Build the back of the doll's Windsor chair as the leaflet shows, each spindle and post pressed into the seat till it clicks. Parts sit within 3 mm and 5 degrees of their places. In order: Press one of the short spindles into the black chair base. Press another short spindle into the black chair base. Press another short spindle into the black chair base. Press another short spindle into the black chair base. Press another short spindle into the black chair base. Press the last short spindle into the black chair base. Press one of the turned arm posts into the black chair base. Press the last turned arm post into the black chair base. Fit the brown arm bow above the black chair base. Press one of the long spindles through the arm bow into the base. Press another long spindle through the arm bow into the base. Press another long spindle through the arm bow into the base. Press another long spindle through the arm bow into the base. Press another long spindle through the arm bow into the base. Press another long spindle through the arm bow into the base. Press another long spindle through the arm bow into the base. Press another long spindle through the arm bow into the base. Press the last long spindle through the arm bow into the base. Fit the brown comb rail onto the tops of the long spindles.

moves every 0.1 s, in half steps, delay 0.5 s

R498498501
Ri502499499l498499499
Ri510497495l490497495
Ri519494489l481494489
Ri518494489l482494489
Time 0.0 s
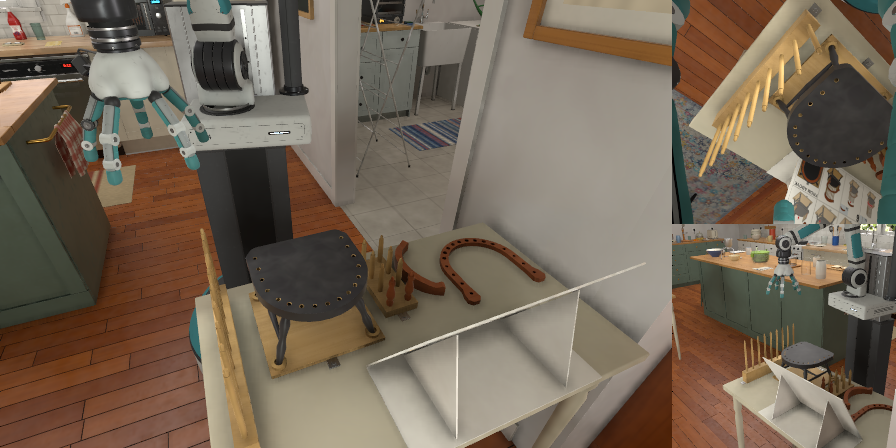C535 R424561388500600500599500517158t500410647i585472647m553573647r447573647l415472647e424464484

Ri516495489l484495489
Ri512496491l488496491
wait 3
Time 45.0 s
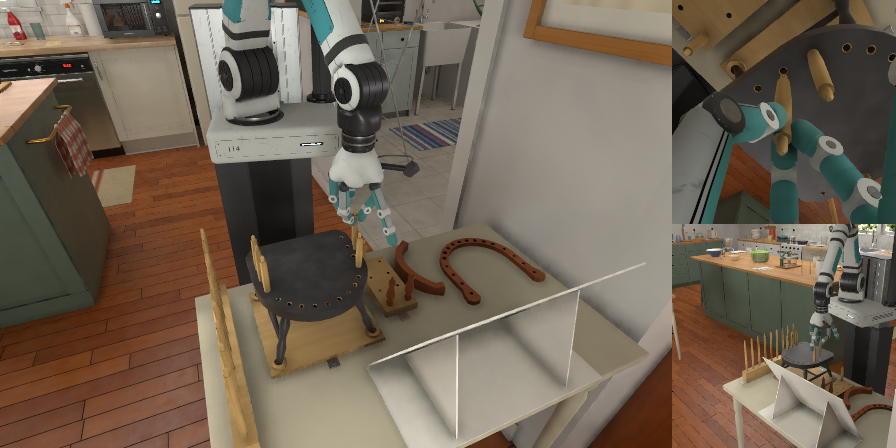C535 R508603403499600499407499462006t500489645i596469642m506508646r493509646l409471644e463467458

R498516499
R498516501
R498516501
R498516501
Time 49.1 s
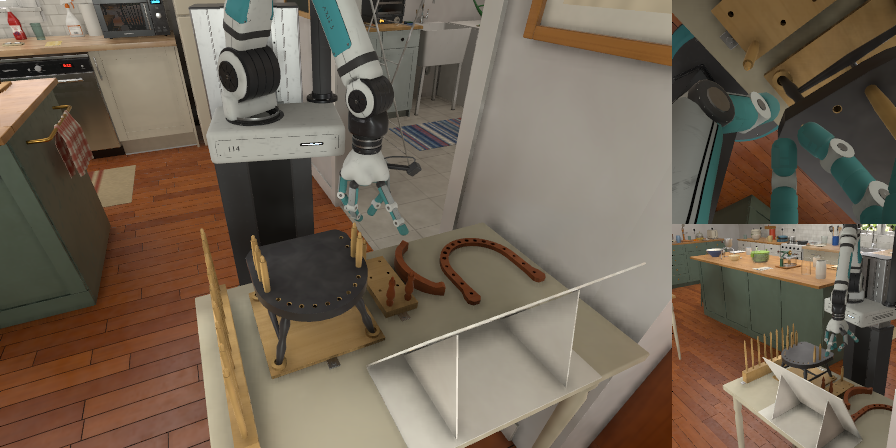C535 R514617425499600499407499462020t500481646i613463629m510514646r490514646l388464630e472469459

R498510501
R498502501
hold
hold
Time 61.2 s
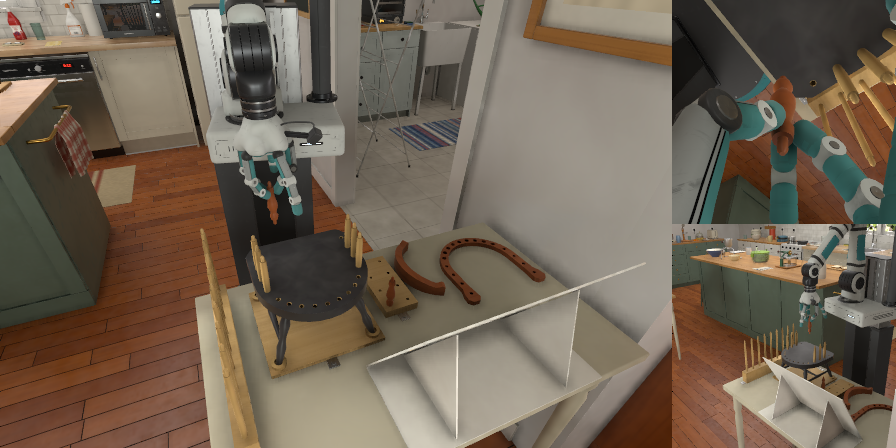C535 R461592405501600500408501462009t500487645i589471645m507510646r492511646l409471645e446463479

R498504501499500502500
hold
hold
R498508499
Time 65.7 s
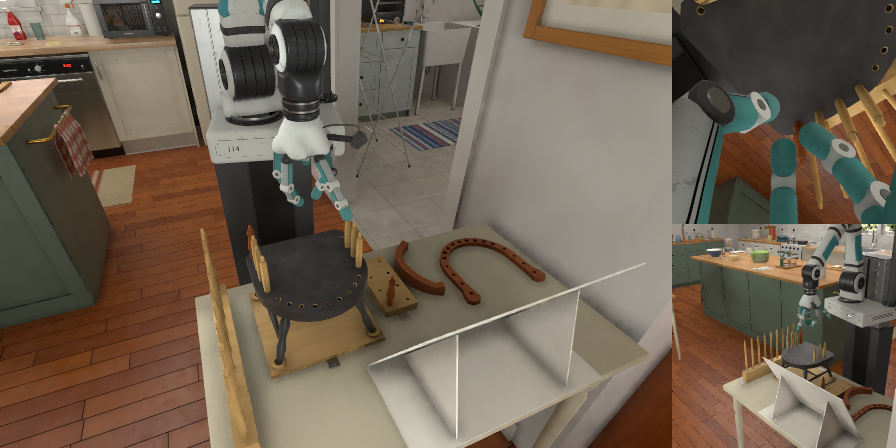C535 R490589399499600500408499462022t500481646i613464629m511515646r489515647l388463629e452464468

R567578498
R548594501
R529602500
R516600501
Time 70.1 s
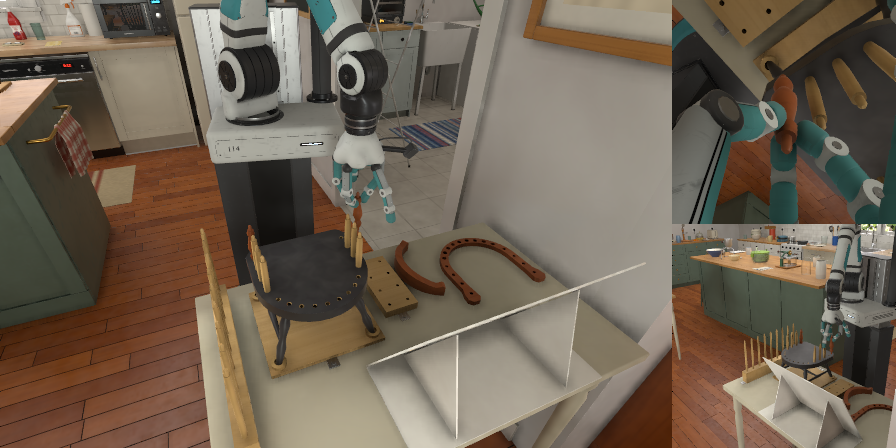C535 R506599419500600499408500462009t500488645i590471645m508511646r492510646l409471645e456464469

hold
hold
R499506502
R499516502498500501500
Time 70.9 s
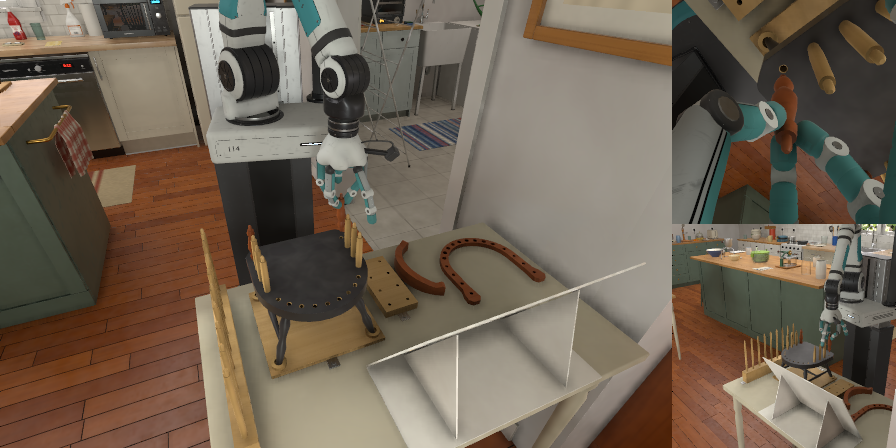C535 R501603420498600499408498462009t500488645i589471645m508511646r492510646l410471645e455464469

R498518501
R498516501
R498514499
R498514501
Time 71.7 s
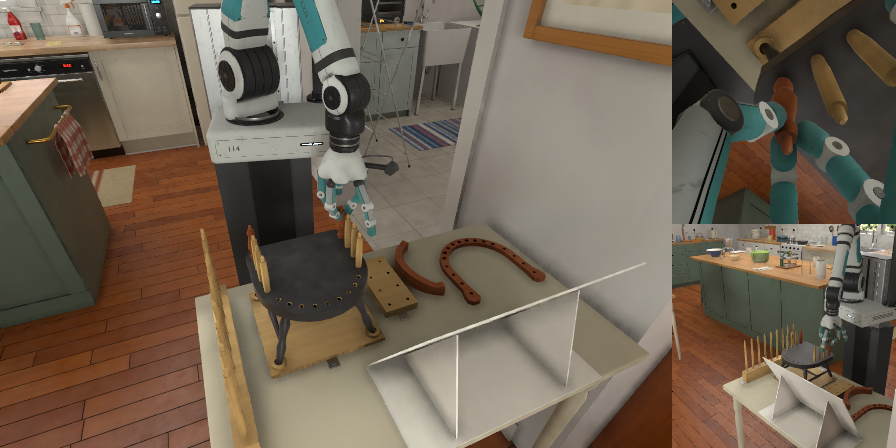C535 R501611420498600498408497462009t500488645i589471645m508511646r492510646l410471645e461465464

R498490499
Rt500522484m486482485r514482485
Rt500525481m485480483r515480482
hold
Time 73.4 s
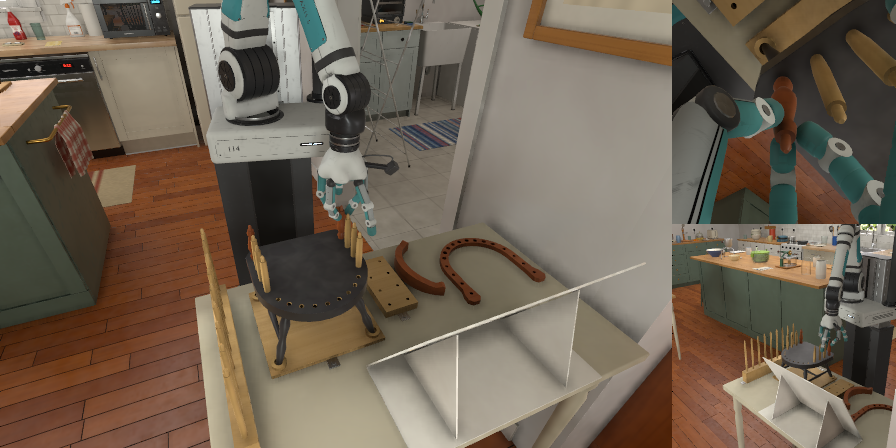C535 R501610420498600498408497462017t500485645i590471644m510514646r490513646l409471644e461465464

Rt500499500l491497493
Ri505499496l493498494
R498486501501500498500i502499498
R498464501504500495500
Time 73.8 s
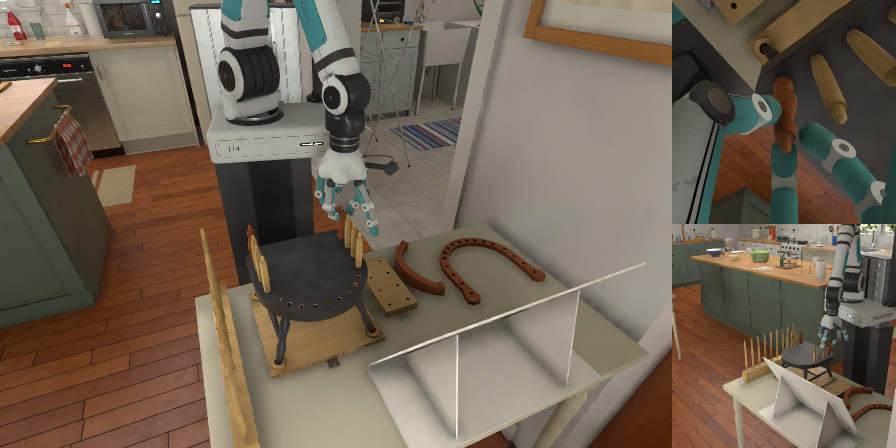C535 R501611420497600498408497462021t500483646i601467638m511515646r489515646l399467639e461465464

R505450505504488495500t500497500i502499498m502503500r498502500l498499498
R523448513501466498500t500493500m504506500r496505500l497499497
R548474522500446500500t500492500m505506500r496506500
R570516530500436500500
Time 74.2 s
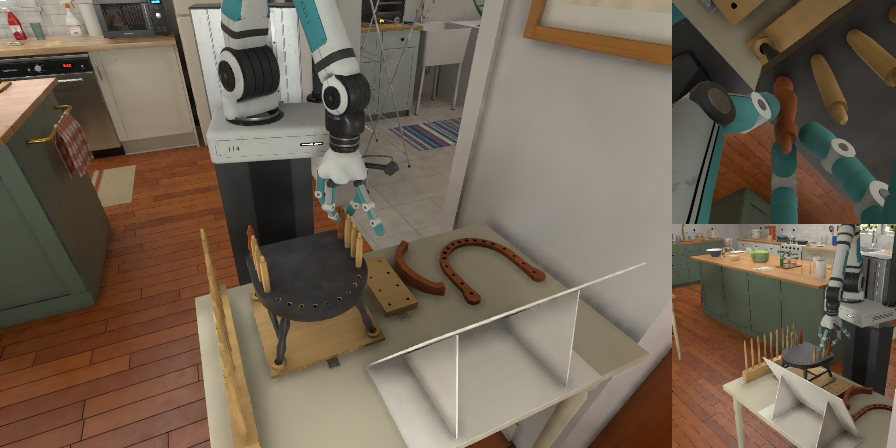C535 R501610420498600498408497462022t500481647i611464631m511515647r489516647l388464630e460465464

R581546536500434500500
R583558536502438501500
R581560538501442498500m500501500
R579562537501442498500
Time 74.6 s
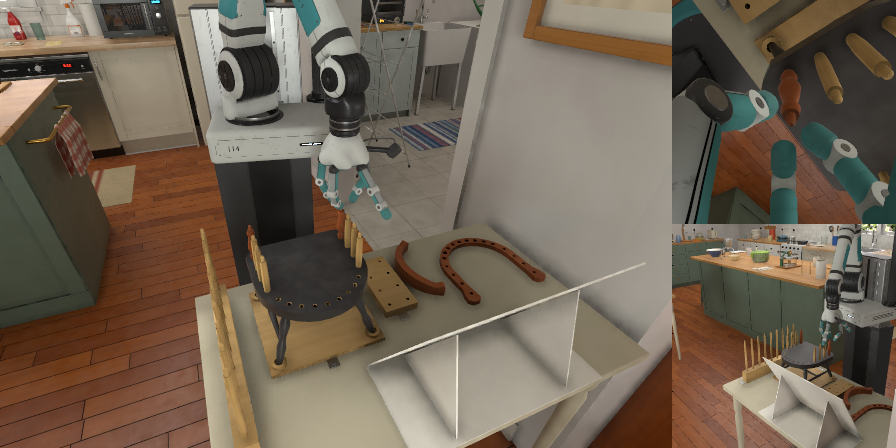C535 R505601422500600499416500446030t500477647i613463629m513518647r486518647l388464630e456464470

R579562537501442498500
R581564536501442498500
R581562536501444498500
R581562538501444498500
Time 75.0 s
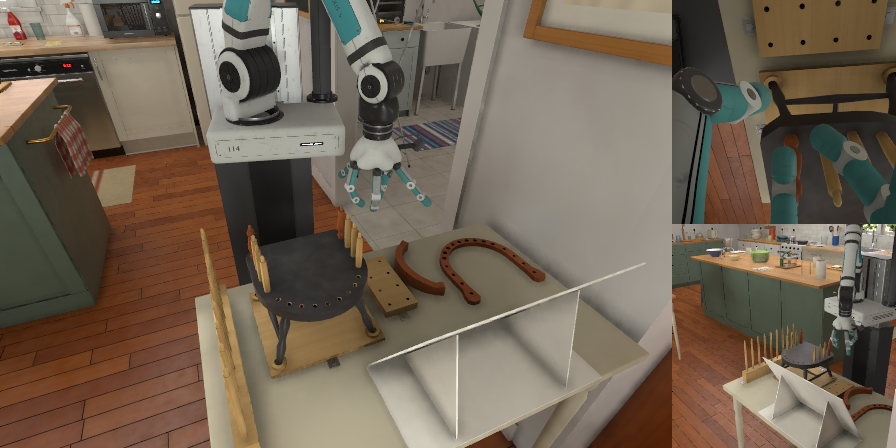C535 R523611430499600500451499413038t500473647i613463629m516521647r484522647l389464631e473468463

R581562538501442498500
R581562536501442498500
R579562535501444498500
R577560535501446498500
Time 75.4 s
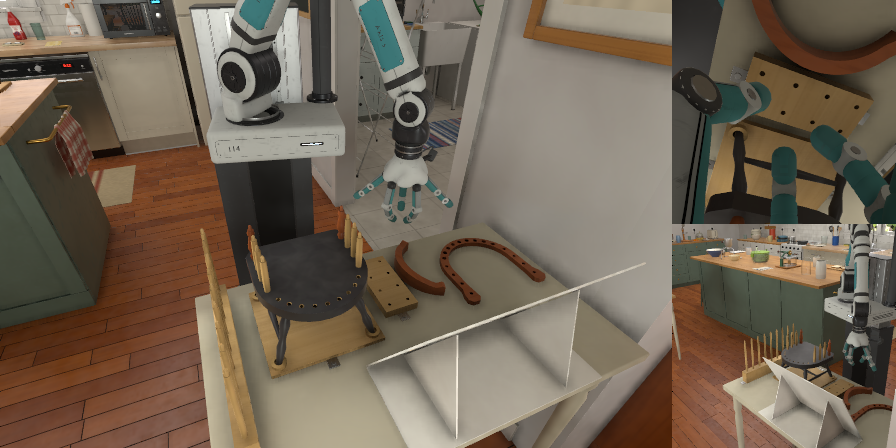C535 R539623437499600499488499401038t500473647i613463629m516522647r484522647l389464631e487475460

R570554532501450498500
R559546527501458498500
R544534521501468498500
R529522515501478498500
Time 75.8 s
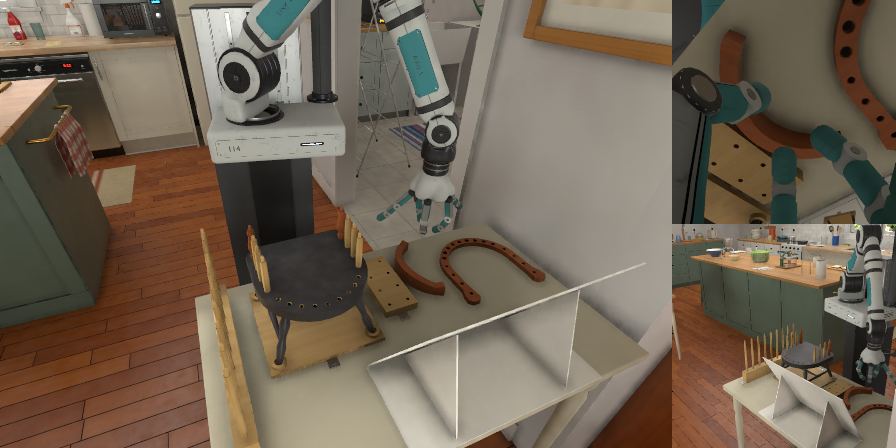C535 R560639446499600499537500407038t500473647i613463629m516522647r484522647l389464631e509492462

R517512507501486498500
hold
hold
R498498501
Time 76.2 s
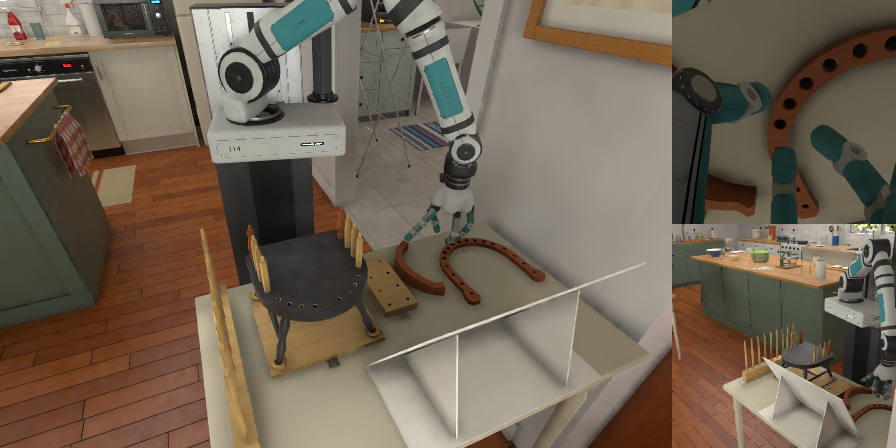C535 R575651452499600500567500425038t500473647i613463629m516522647r484522647l389464631e519504465

hold
hold
hold
R498498499
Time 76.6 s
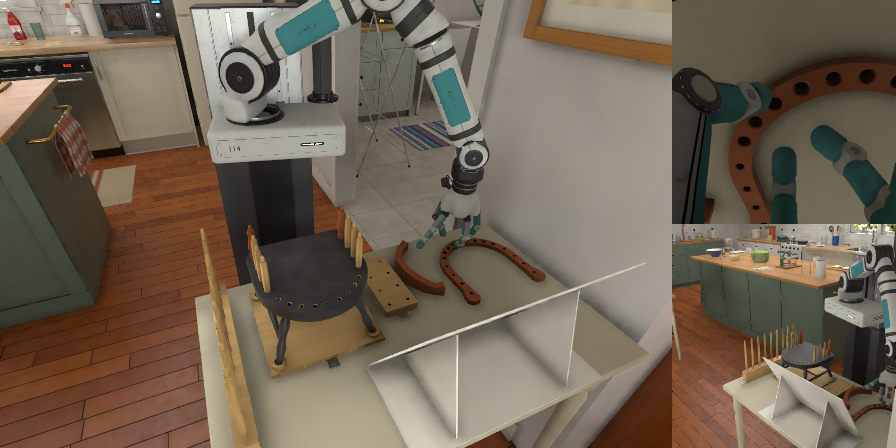C535 R578653454500600500573500432038t500473647i613463629m516522647r484522647l389464631e521506465

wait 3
R500510500
R500522500
R498530499
R498530499t500502500m499498500r501498500
R500524500t500505500m497496500r503495500
R500516500t500505500m497496500
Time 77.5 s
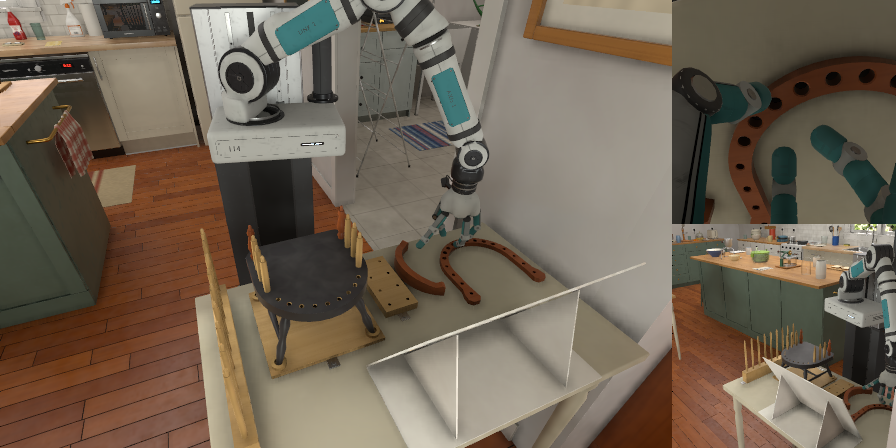C535 R578653454500600500573500432038t500473647i613463629m516522647r484522647l389464631e521506465

R498508501t500505500m497496500r503495500
Rt500505500m497495500r504495500
Rt500505500m497496500r504495500l499499498
Rt500501500m497495500r504495500
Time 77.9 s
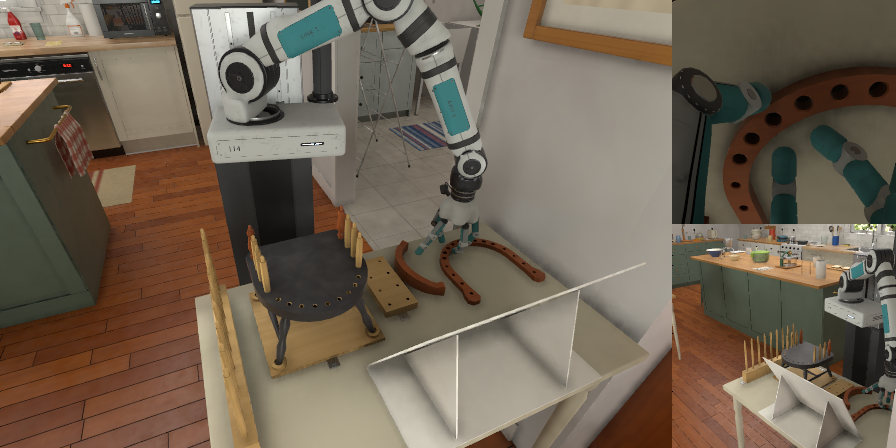C535 R578660454500600500573500432036t500474647i613463629m515521647r485521647l389464631e524512464

Rt500499499m496495499r500499499
Rt500507496i499500501m497495497r503494496l497499498
Rt500519489i497501503m492489491r508487491l499500499
Rt500529482i494502505m488482485r513481486l502501502
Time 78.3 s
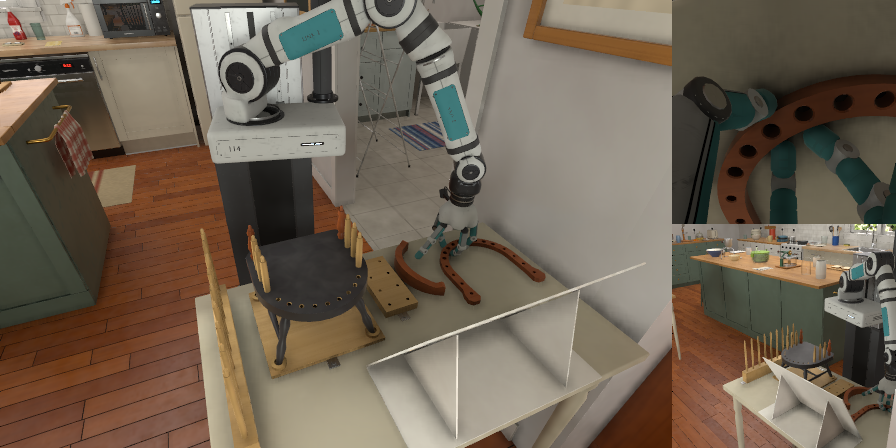C535 R578662454500600500573500432024t500480647i613463629m512516647r489516647l389464631e524513464

R498496499t500529481i493503507m487479484r513480485l506502505
R498482499t500526483i494502505m491481487r510481487l506502505
R498466501t500520488i494502505m495484491r506485491l506502505
R498456501500504500500i494502505r506484491l506502505
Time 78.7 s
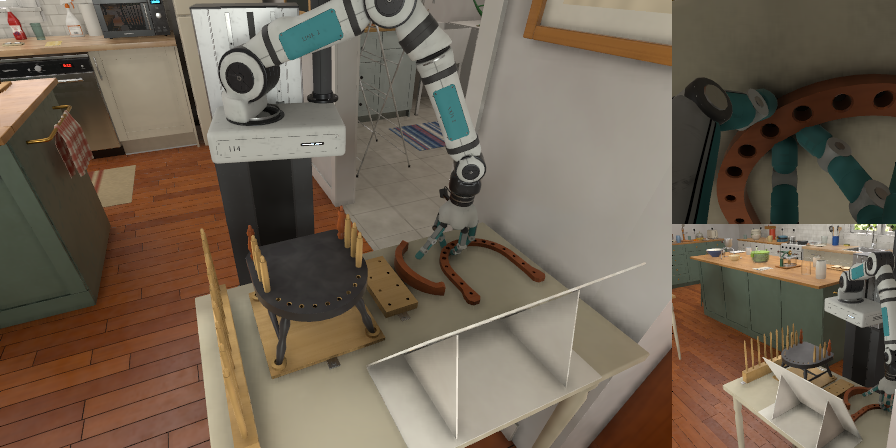C535 R578662454500600500573500432018t500480646i613463629m509513647r491513646l390464632e524513464

R498450501500510500500t500521487i494502504m495482490r506483490l506502504
R498436499500524500500t500524485i496501502m493480488r508480488l503501502
R496424499500538500500t500526482i498501501m492478485r509478485l502501501
R495416496498548499500t500527481i496501502m491477484r509477484l503501502
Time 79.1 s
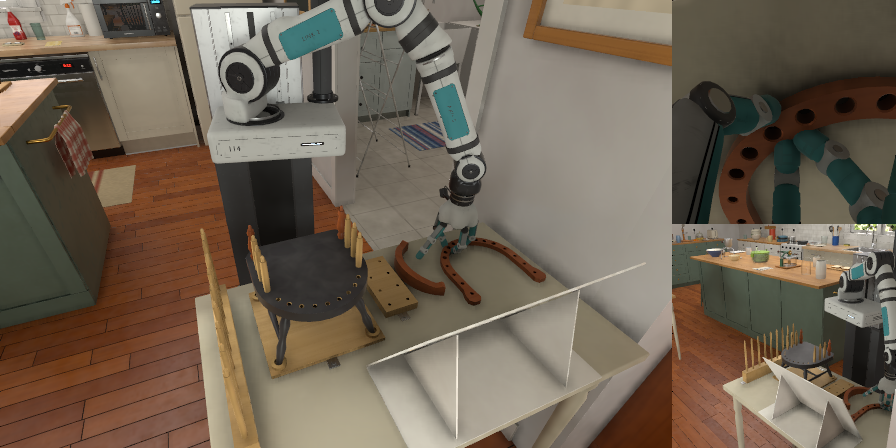C535 R578659454500600500573500432015t500483646i605466636m507514645r494513646l395466636e523510464

R493414494500552500500i494502503l504501502
R491416493500552500500i494502503m492477485l504501502
R488418490500552500500i495502503r508477485
R485422487500552500500i495502502l503501502
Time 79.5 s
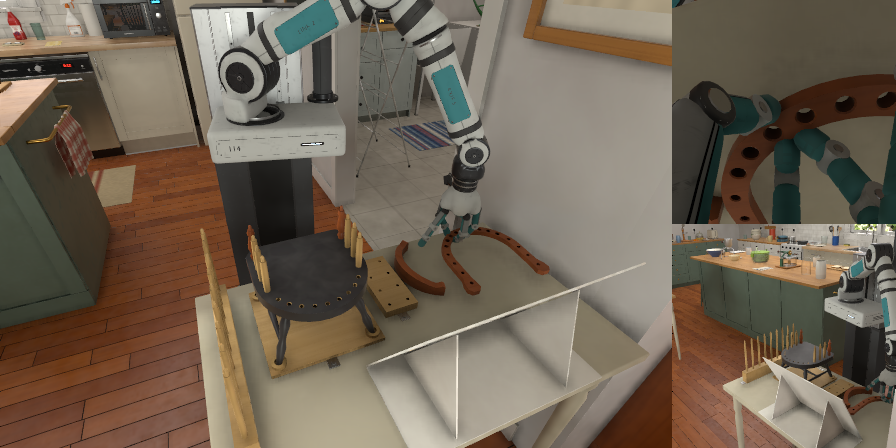C535 R578647454500600500563500422015t500483646i599468640m507514646r494513646l401468640e517501465

R482426484500550500500m493477485r507477485l504502502
R478430481500550500500
R476434476499552502500
R471440471499552502500
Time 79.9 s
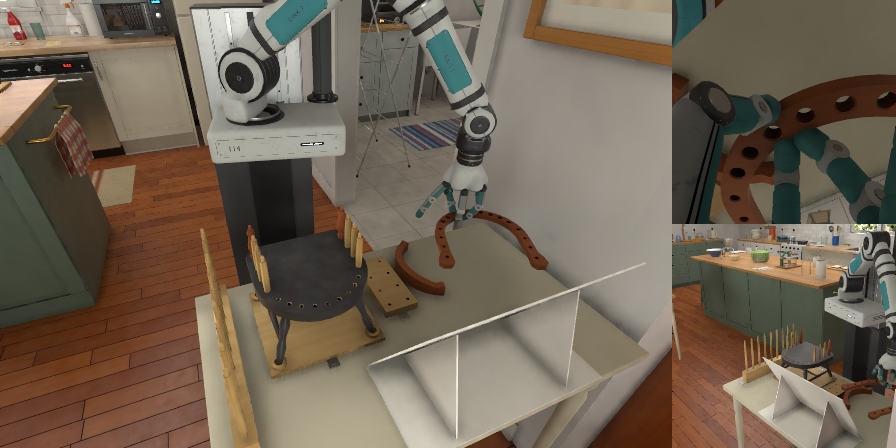C535 R577629452500600500528500404015t500483646i593470643m507513645r494512646l405469643e507489466

R466446467500552500500m494476485r506477485l502500500
R461454462500552500500
R454462456499550502500
R446474447499550502500
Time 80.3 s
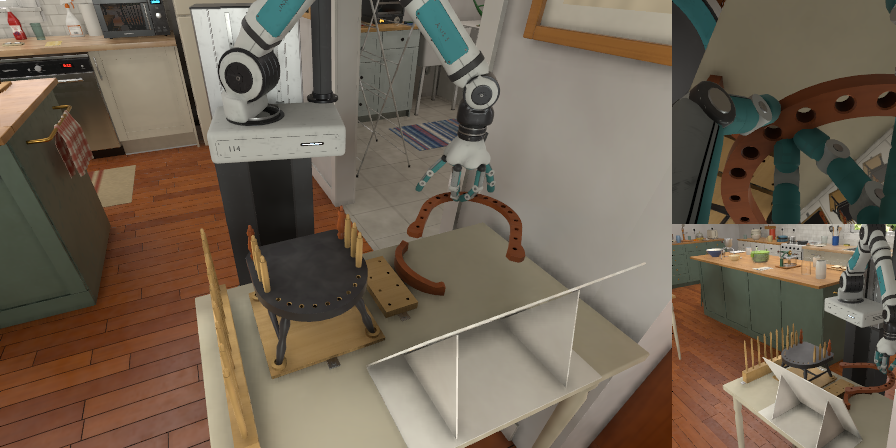C535 R573615449501600500494500400015t500483646i589471645m508513645r494512646l409470644e500482466

R438482441498552499500
R435486436498552499500m494476485r505477486
R434488433500552500500
R433490435499552502500
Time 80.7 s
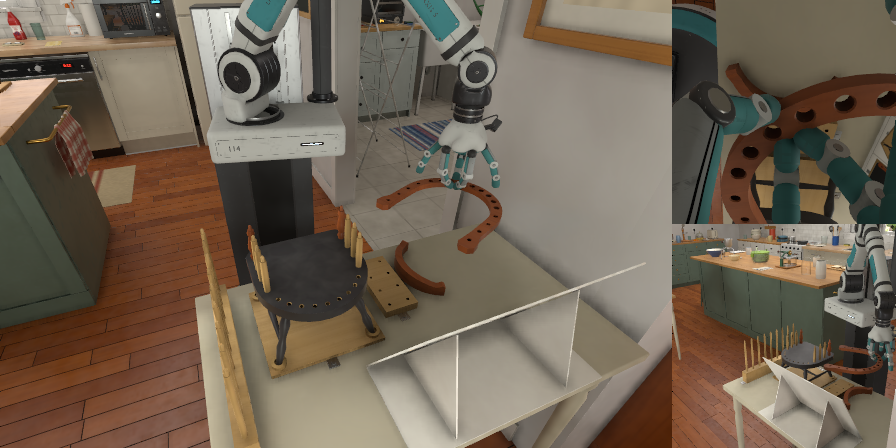C535 R565602440500600500450500413015t500482646i589471645m508513645r494512646l411471645e488475465

R431490435499550502500
R432490433499550502500t500528481m495476485r504477486
R433490435498552501500
R433490435498552501500
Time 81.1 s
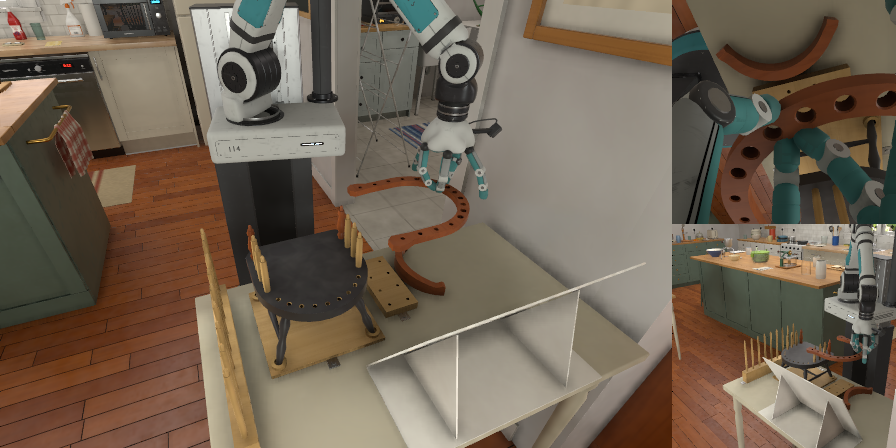C535 R552598427501600500420501439015t500482646i589472645m508513645r494512646l412471645e479471462

R433488435500550500500
R433490435500550500500m496476485r503477486
R433490435499552502500
R434490433499552502500
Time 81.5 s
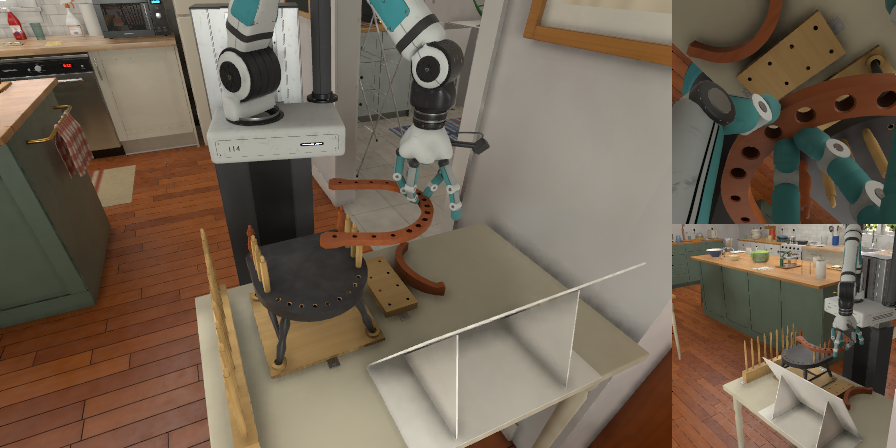C535 R537597411500600500403501475015t500482646i589472645m508513645r493512646l412471645e472469458

R433490435498550501500
R435492438498550501500t500528480m497476486r502477487
R439494443499548502500
R451498453499540502500
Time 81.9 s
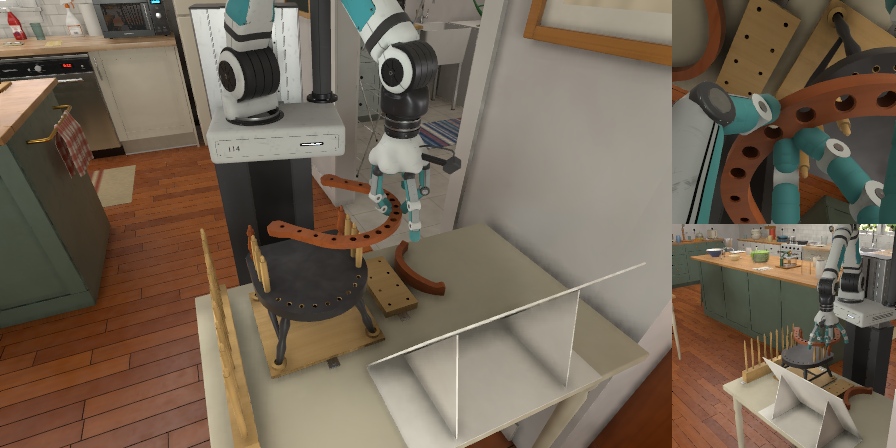C535 R523595397501600500401501515015t500482646i589472645m508513645r493512646l411471645e467469455

R464502465499532502500
R480512484499520502500
R492518498498508499500
R498512501498502499500m498476486r501477487
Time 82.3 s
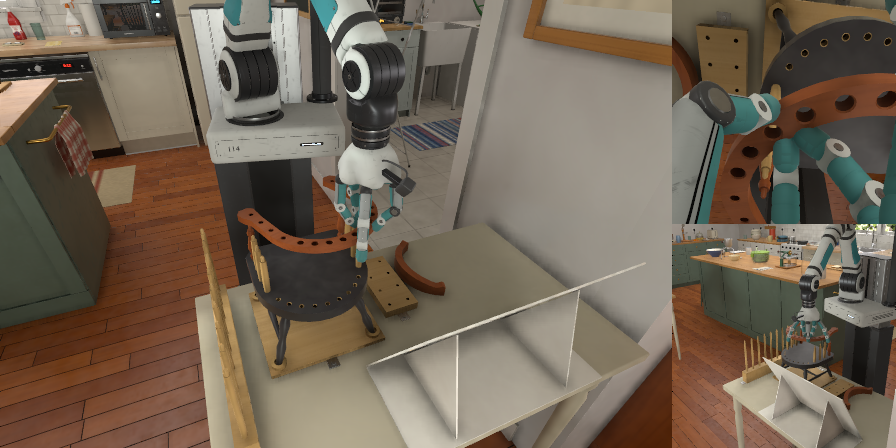C535 R509593382501600500415501552015t500482646i589472645m508513645r493512646l411471645e464470450

hold
hold
hold
R499510502504502501500m499475486r500477488
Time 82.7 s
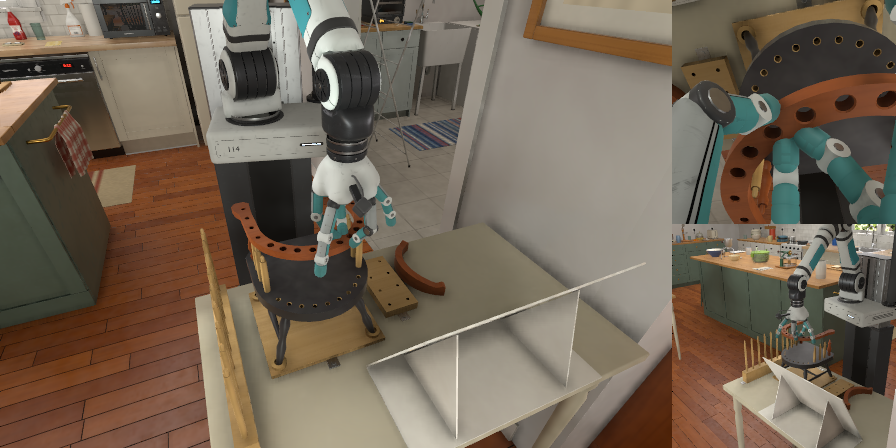C535 R502595375500600500427500568015t500482646i589472645m508513645r493512646l411471645e463471447

R499522502506504502500
R500522500504504501500
R498516501502502501500
R497510503
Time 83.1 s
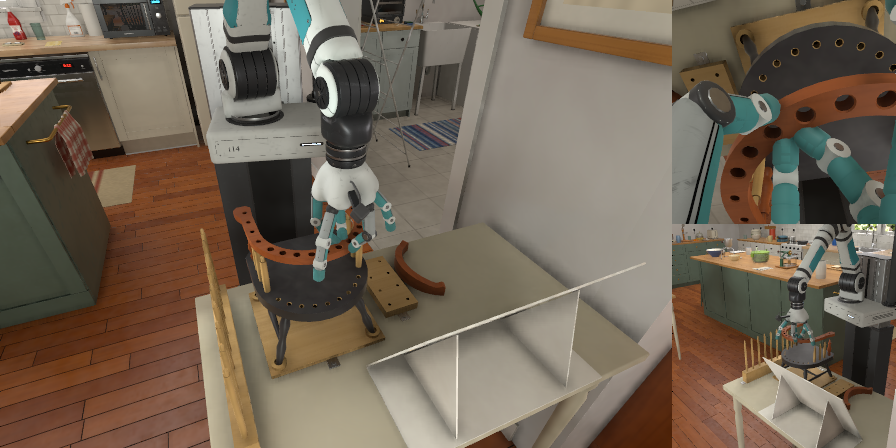C535 R502597375500600499427501569015t500482646i589472645m508512645r493512646l411471645e463471446

R498508501t500529480r499477488
R498510501
R498510501
R498508501
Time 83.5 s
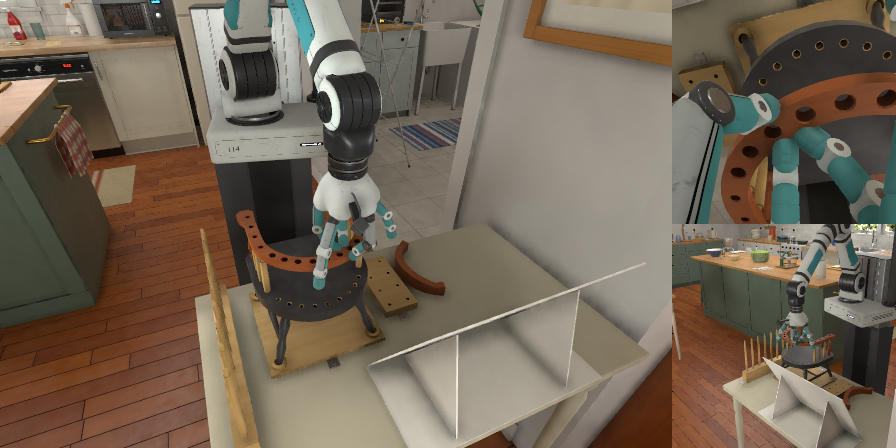C535 R503601375499600503429498571015t500482646i589472645m509512645r493512646l411471645e465473443

R498506501m500475486r498477488
R498504501
R498504501
hold
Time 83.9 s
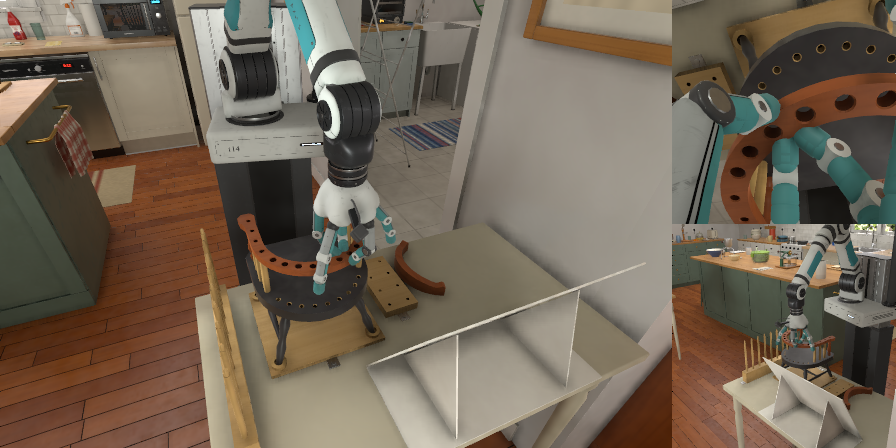C535 R503604375499600503429498571015t500482646i589472645m509512645r493512646l411471645e466474441

hold
hold
Rt500516491m499487494r500488495
Rt500499500m500499500r500499500
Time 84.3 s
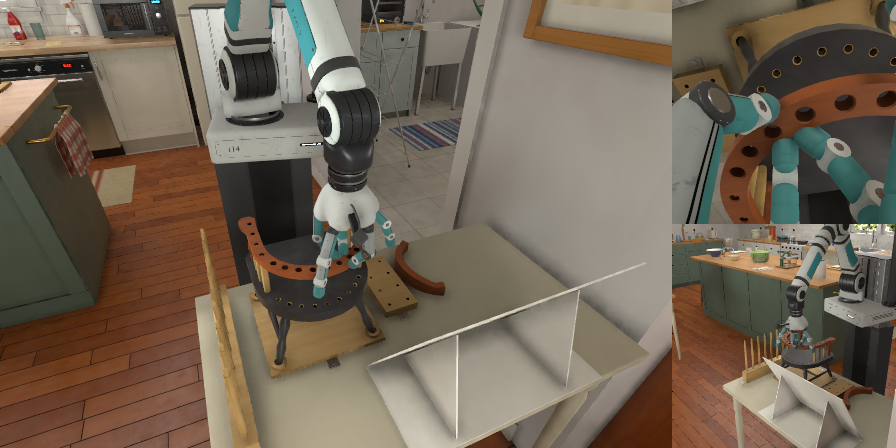C535 R503606375499600503429498571015t500482646i589472645m509512645r493512646l411471645e467475440

Rm501500500r499500500
Rm501500500r499500500
Rt500500499m501500499r499500499
Ri502499499m502501499r498501499l498500499
Rt500496499i504499498m504504499r495505499l496499498
Rt500493500i514495493m507508500r491509500l486496493
Rt500493500i514495492m505507501r491509501l486495492
Rt500497500i513496492m503504501r495505501l484495489
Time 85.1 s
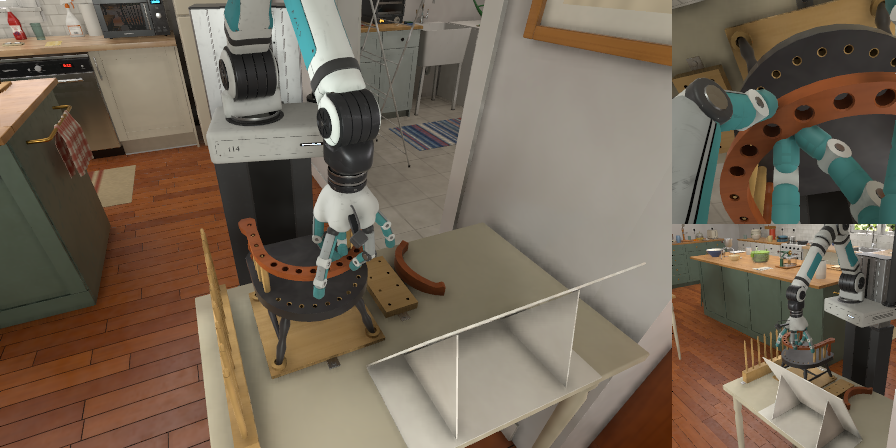C535 R503606375499600503429498571019t500479647i589472645m509514646r493513646l411471645e467475440

Rt500501500i510497492m501501501r499501501l489496491
Ri509497493l492497493
Ri506498494l495499496
Rr501499500l497499498
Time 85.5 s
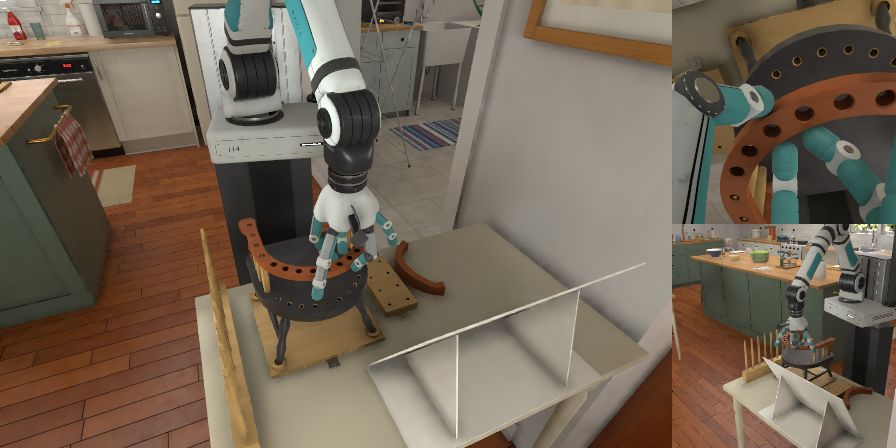C535 R503606375499600503429498571035t500473646i600468639m514520645r485520646l400468639e467475440

Ri502499498
hold
hold
R497478503496500499500
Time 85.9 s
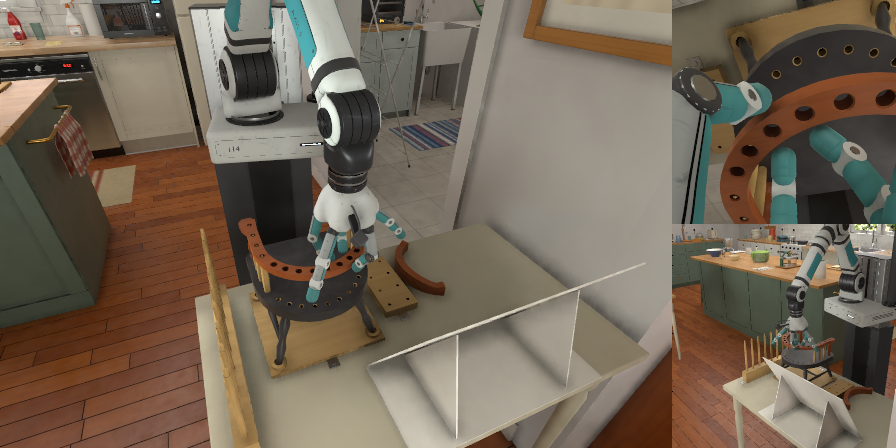C535 R503606375499600503429498571037t500474646i610464632m515521646r484522647l390464631e467475440

R498458501494496498500t500501500m499499500r501499500
R491456493496470499500t500504500m497496500r503496500
R485468485498444499500
R478482475500430500500t500504500m497496500r503496500
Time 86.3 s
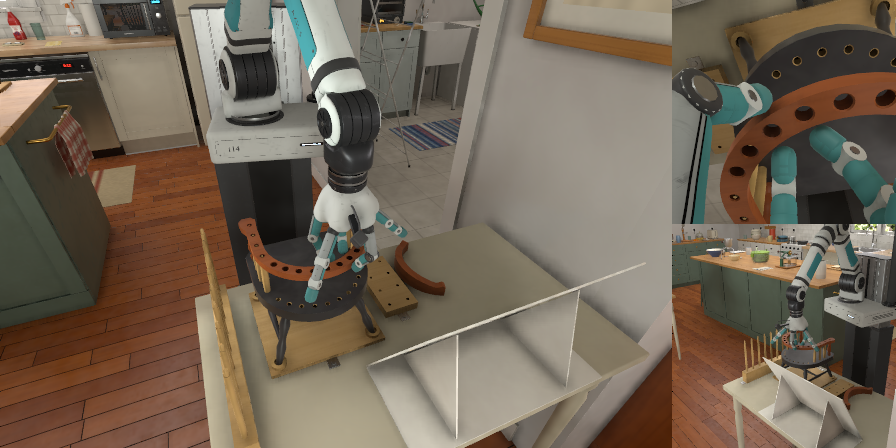C535 R503606375499600503429498571036t500474646i613463629m515521646r485521647l387463629e467475440

R474490468500426500500t500504500m497496500r503496500
R473496465500426500500t500504500
R471498465500426500500t500501499m499498499r501498499
R469500464500426500500t500509496i496501503m495493496r505493496l502501502
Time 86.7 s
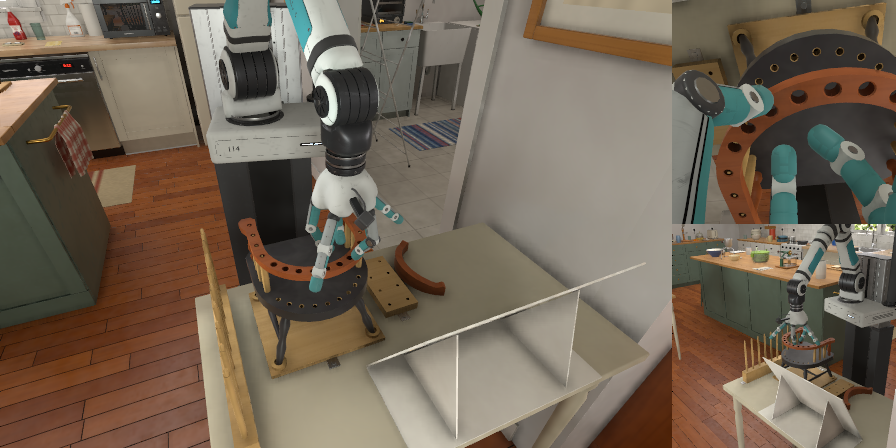C535 R502598374500600500419500558032t500476646i613463629m514519647r486519647l388463629e464472444

R469500462500426500500t500501501i500501500m499499500r500499500l500500499
R469500462500426500500t500504498i499501501m498497498r503496498l501500500
R469500462498426499500t500508496i497501503m495493496r505493496l503501503
R467502462498426499500t500498501i501499499m501502501r499502501l498500499
